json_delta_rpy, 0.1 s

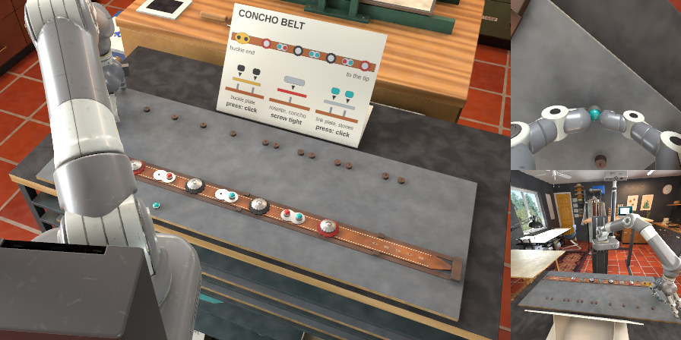R 722 238 30, 0 0 -100, 95 31 0, 8, tips 0 -18 158, 30 114 166, 0 13 160, -30 112 167. Base. Camera -344 -231 958, 69 5 -73, 7 -100 1

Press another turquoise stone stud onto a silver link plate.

{"arm": {"position": {"x": -1.4, "y": -1.5, "z": 6.8}, "rotation": {"roll": 0.0, "pitch": 0.0, "yaw": -0.5}, "grip": 0.00, "index": {"index_x": 0.0, "index_y": -3.3, "index_z": 1.9}, "middle": {"middle_x": 0.0, "middle_y": -1.0, "middle_z": -0.5}, "ring": {"ring_x": 0.0, "ring_y": -2.0, "ring_z": 1.3}}}
